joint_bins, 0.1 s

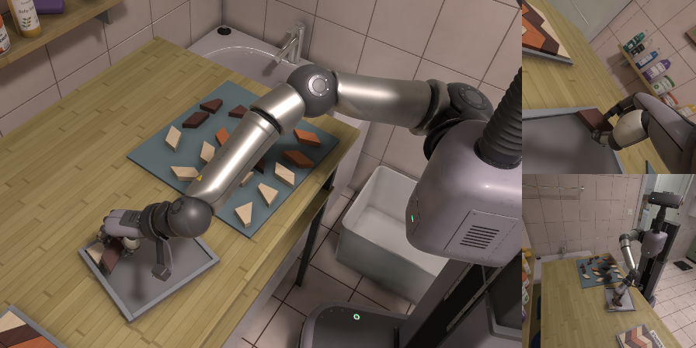R joints 103 -8 55 64 -122 -56 99, 639 127 852, 29 -3 -96, 95 -7 30, 15, tips 14 19 105, 13 56 105, 6 38 52, -9 36 46. Torso joints 686. Base. Camera 350 564 1618, 6 -66 -75, -98 -18 8

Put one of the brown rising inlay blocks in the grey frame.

125 126 127 123 130 129 124 0 128 128 128 128 128 128 128 128 128 128 128 128 128 128 128 128
